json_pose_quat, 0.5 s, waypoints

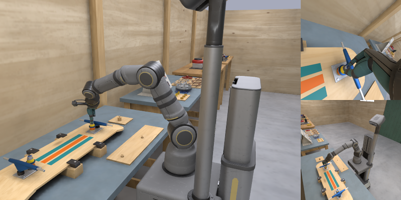R 542 -58 112, 0 2 -100, 54 -84 -2, 3, tips 12 29 104, 13 51 105, 6 37 54. Base. Camera -159 841 559, 37 -88 -29, -92 -39 1
{"arm": {"position": [0.542, -0.058, 0.112], "rotation": [0.010, -0.960, -0.281, -0.002], "gripper": 0.003, "thumb": [0.012, 0.029, 0.104], "index": [0.013, 0.051, 0.105], "middle": [0.006, 0.037, 0.054]}, "base": [0.000, 0.000, 0.000]}

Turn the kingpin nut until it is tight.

{"arm": {"position": [0.542, -0.057, 0.112], "rotation": [0.000, -0.987, 0.163, 0.000], "gripper": 0.000, "thumb": [0.014, 0.040, 0.100], "index": [0.015, 0.039, 0.101], "middle": [0.006, 0.037, 0.053]}}
